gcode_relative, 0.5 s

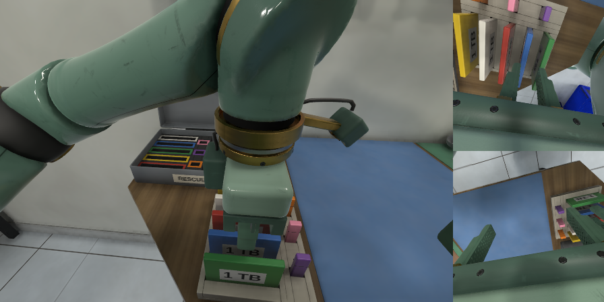R 377 -165 231, 0 0 -100, 0 100 0, 110. L 458 -2 107, 0 0 -100, -100 -2 0, 25. Base. Head 6 34. Camera 316 9 317, 82 8 -56, 10 -100 0

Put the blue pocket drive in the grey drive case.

T2 G91 G1 X3.4 Y1.1 Z-5.2
